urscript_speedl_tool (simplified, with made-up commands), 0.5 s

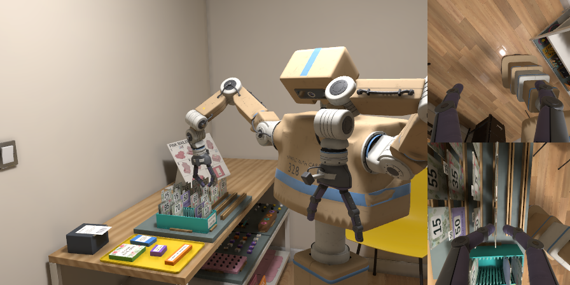R -58 498 1730, 14 98 12, 92 -8 -38, 13, tips 0 -15 146, 0 15 147. L 260 363 875, 0 100 0, -49 0 87, 126, tips 0 75 146, 0 -74 147. Base. Camera 659, -1 18 98, 100 5 0

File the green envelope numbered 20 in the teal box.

right: speedl(in_tool([0.005, -0.007, 0.056, 0.00, 0.00, 0.00]), a=5)
right: rq_move(228)
right: set_thumb([0.000, 0.000, 0.000])
right: set_index([0.000, 0.000, 0.000])
left: speedl(in_tool([0.001, 0.000, 0.000, 0.00, 0.00, 0.00]), a=5)
left: rq_move(0)
left: set_thumb([0.000, 0.000, 0.000])
left: set_index([0.000, 0.000, 0.000])
set_base([0.000, 0.000, 0.000])
